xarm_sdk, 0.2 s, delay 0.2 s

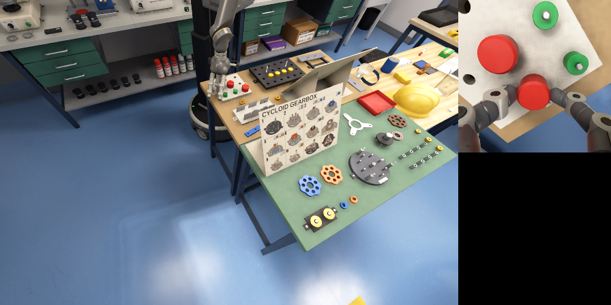R 296 -371 870, 0 -1 -100, 38 -93 1, 39, tips 0 -33 176, 30 124 157, 0 29 178, -30 124 158. Base. Camera 852 -1098 1588, -29 45 -84, 81 59 4
arm.set_servo_cartesian([295.8, -371.0, 869.7, 179.7, 0.3, 22.3])
arm.set_gripper_position(218)
arm.move_thumb(0.0, -33.5, 175.9)
arm.move_index(30.3, 123.9, 157.4)
arm.move_middle(0.0, 28.8, 178.2)
arm.move_ring(-30.3, 123.9, 157.7)
base.move(0.0, 0.0, 0.0)

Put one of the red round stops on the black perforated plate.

arm.set_servo_cartesian([295.8, -370.8, 872.6, 179.7, 0.3, 22.3])
arm.set_gripper_position(124)
arm.move_thumb(0.0, -19.8, 172.5)
arm.move_index(30.3, 110.8, 167.6)
arm.move_middle(0.0, 10.3, 172.9)
arm.move_ring(-30.3, 110.8, 168.0)
